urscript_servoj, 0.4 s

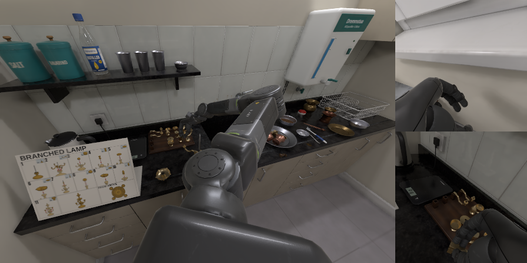R joints 75 118 -104 90 131 -27 -17, 227 -663 158, 18 29 -94, 85 -53 0, 4, tips 15 37 123, 23 56 125, 7 56 125, -10 43 56, -22 42 51. L joints 47 121 -69 113 62 -46 97, 268 648 256, 27 -7 -96, -27 -96 0, 30, tips 14 -24 124, 24 -69 126, 6 -69 126, -10 -40 66, -22 -39 59. Torso joints 382. Base. Head -77 38. Camera 6 -85 667, 18 -77 -62, -97 -22 0
servoj([1.3079, 2.0607, -1.8217, 1.5786, 2.2865, -0.4783, -0.2916]) # right
rq_move(244) # right
set_thumb([0.015, 0.037, 0.123]) # right
set_index([0.023, 0.056, 0.125]) # right
set_middle([0.007, 0.056, 0.125]) # right
set_ring([-0.010, 0.043, 0.056]) # right
set_little([-0.022, 0.042, 0.051]) # right
servoj([0.8235, 2.1175, -1.2009, 1.9722, 1.0880, -0.7955, 1.6926]) # left
rq_move(176) # left
set_thumb([0.014, -0.024, 0.124]) # left
set_index([0.024, -0.069, 0.126]) # left
set_middle([0.006, -0.069, 0.126]) # left
set_ring([-0.010, -0.040, 0.066]) # left
set_little([-0.022, -0.039, 0.059]) # left
set_torso([0.382])
set_base([0.000, 0.000, 0.0000])
set_head([-1.3459, 0.6632])

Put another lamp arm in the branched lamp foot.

servoj([1.4817, 2.3048, -1.8391, 1.5740, 2.3445, -0.8509, -0.6885]) # right
rq_move(255) # right
set_thumb([0.018, 0.059, 0.114]) # right
set_index([0.021, 0.045, 0.121]) # right
set_middle([0.006, 0.044, 0.119]) # right
set_ring([-0.011, 0.044, 0.055]) # right
servoj([0.8223, 2.1149, -1.1983, 1.9709, 1.0877, -0.7980, 1.6927]) # left
set_ring([-0.010, -0.040, 0.065]) # left
set_little([-0.021, -0.039, 0.060]) # left
set_head([-1.3431, 0.6632])
